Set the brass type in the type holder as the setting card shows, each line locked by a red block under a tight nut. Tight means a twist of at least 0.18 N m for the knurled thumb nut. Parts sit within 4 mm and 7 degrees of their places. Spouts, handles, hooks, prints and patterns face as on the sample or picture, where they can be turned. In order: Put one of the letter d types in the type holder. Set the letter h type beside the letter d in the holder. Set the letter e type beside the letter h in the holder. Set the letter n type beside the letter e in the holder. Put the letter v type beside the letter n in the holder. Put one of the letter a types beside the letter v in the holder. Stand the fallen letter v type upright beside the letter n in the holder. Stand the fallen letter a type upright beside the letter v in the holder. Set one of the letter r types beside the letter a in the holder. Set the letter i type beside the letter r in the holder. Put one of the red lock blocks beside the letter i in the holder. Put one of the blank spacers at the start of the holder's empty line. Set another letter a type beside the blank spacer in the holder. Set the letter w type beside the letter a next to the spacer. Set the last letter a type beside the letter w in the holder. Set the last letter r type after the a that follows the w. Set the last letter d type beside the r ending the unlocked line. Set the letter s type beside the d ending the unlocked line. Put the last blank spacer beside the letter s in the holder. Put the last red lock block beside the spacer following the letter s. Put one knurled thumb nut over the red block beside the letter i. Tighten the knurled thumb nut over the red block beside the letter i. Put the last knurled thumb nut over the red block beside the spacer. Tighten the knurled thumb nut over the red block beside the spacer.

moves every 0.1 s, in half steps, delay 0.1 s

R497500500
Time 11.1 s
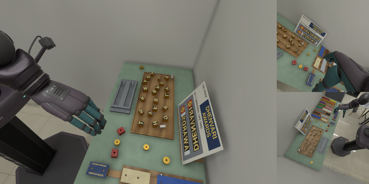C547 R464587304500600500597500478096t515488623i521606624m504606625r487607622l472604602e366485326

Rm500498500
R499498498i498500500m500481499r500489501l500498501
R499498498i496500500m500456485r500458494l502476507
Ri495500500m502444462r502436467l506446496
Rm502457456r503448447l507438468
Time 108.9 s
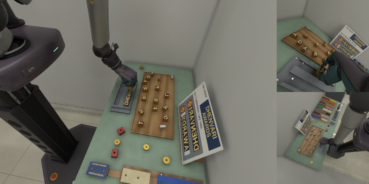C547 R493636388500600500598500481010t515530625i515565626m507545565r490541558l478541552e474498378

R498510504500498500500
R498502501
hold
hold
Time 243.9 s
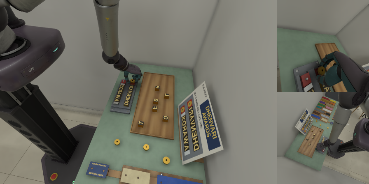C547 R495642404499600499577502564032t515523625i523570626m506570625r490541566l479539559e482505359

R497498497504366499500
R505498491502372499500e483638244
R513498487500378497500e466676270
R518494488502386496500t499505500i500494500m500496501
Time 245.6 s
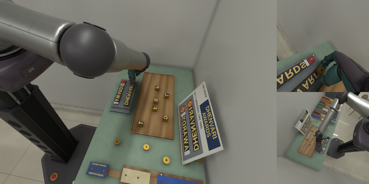C547 R495641403500600499489501599019t515528624i524561626m506562625r490541561l479540555e479531314

R496498501503620500500t503521494i498489496m499490496l500500498e532334714
R500496500502626499500t505524492i498489496m499489495r500501497l500501498
R503496497499630498500t507525492i499491497l500501498e496422717
R503496495497634497500t508525491
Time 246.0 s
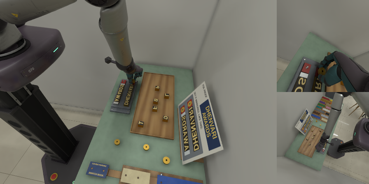C547 R495641404498600501554500584017t512528624i523558625m505562625r490541558l479540553e483508347

R503498495495636497500r499501498l500501499
R501498494495638497500e473496648
R500498497496640498500t505524492l500501499
R499496498497642500500
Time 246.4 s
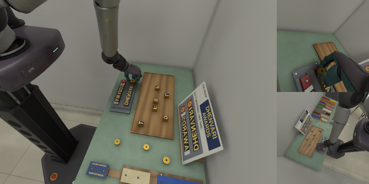C547 R496641403500600501597500524017t515528624i524559626m505561625r490542556l478541551e480506371

R499496498497644500500e484522569
R496498498498644501500m500492496r500501500
R494498499498646501500
R496498501498644501500
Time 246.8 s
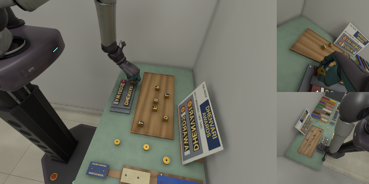C547 R496641403501600500584500446017t515527624i524558626m505561625r490542556l478542551e478510380

R496498501500646503500
R496498501500642503500
R496498501501628502500
R497498503501604502500t503519494i498493497m500493497
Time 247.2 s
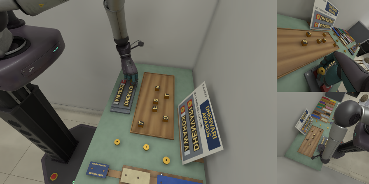C547 R496641402501600499520499402017t515528624i524559626m506561625r490543556l478542551e481519378

R497498503501572502500t501506499i499497499m500497499
R497498503501542502500t500499500i500501500m500501500
Rt500496500i500503500m500503500
R497498503503498500500t501495500i500505500m500504500
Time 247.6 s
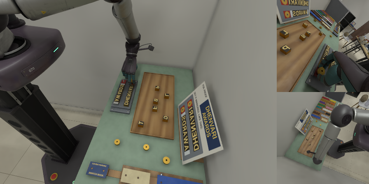C547 R496641402500600499480499402020t514527625i525560626m506563626r490543556l478542551e482523376

R497498503503472500500t501494500i500511500m500507500r500500503l500498504
R497498500501442502500t501498500i499509500r500499504l500499503
R497498500500412500500i499505500m501503500r500498507l501498506
R497500500500390500500t500502500r500499504
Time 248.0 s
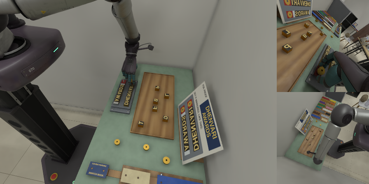C547 R496641403500600500497500400034t515522624i524570626m506570626r490542559l478540554e481520377

R497498500500376500500r500501503l500500503
R497498500500370500500r500500502l500500502
R497498500500368500500r500500502l500500502
R496498501500368500500
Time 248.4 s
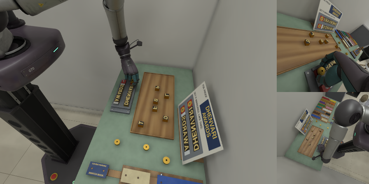C547 R496641403500600500562500421032t515523624i523570626m507570625r490541564l478540558e479512380

R496498501500368500500r500499501
R496498498500368500500r500499501
R496498498500368500500e512478444
R496498498501368502500r500500501
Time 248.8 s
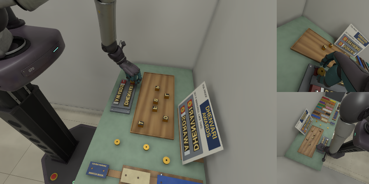C547 R496641403500600499599500484032t515524624i523570626m507570625r490540565l478540559e478506377

R496498498503368500500
R496498498503368500500
R496498498503370500500
R496498498503372500500
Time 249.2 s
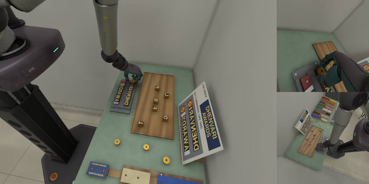C547 R495641403499600499583501556032t515524624i523570626m507570625r490541566l478540559e482505359

R497500497503378500500
R501500494503386500500
R508500491500392497500e472668252
R517496489502392496500
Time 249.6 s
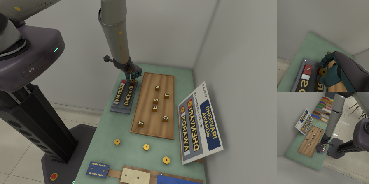C547 R493642404497600499528501596032t515524624i523570626m507570625r490541566l478540559e482519326

R520494489505392496500t499504500i500494500m500495500e459678373
R515494493506400501500t499504500e475638450
R509494498506416501500t499504500i500493500m500495500
R501496502504446502500t500504500i500493500m500494500
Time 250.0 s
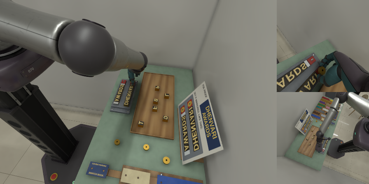C547 R495641403500600499469501595024t515527624i524566626m507566626r490541566l478540559e478543311

R500496500503472500500t500501500i500498499m500494500
Ri500496499m500499500
R499498498t500510498i499493498m500496498r500500499
Rt501517495i498490497m499493496r500500497l501500497
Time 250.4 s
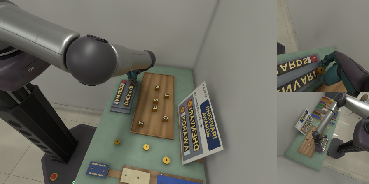C547 R495641403500600500453500588021t516528625i524564626m507564626r490541566l478540559e478545312

Ri498490497
R499498498500516500500t501517495i498489497m499491497r500500497
R499498498500540500500t501517495i498488497r500500497l501501498
R499498498499570498500m500492497l501501498
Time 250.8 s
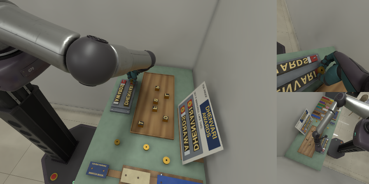C547 R495641403500600500456500590018t515530624i524563626m506562625r490540563l479540556e478544311

R499498498499592498500t501518494r500500497l500500498
R497500500500604500500t502519494i498488496r500500497l500500498
R494500502501608502500t502521493m500492496l500500498
R496498501503608500500t503523492i498487495m500490495r500501497l500501498e534322717
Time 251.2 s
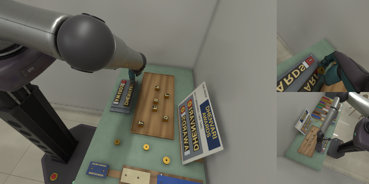C547 R495642403500600499504501600018t514529624i524562626m506562625r490540559l479540554e481525318

R498496501502612499500t504524492m500490496l500501498
R502496499500616497500t507524492i498489496
R503496497497622497500t509524492i498490497r500501499l500501499
R503496497497626497500e475476675
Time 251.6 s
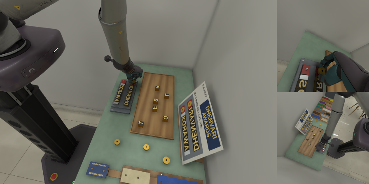C547 R495641403498600501563500578017t511529624i524560625m506562625r490541557l478541551e482506354

R500498497496630498500
R499498498496632498500i497489496r499501499e466498636
R499498498496634498500
R497498500497634500500
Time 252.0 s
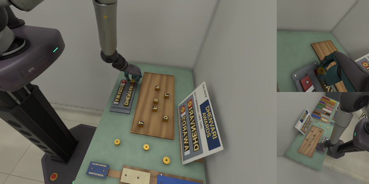C547 R496641403500600501599500517017t515528625i524561626m506561625r490542556l478542551e477505377

R497498500497634500500e482518561
R497498503498634501500
R497498503498634501500t503525491m500493496r500501500
R497498503500634500500
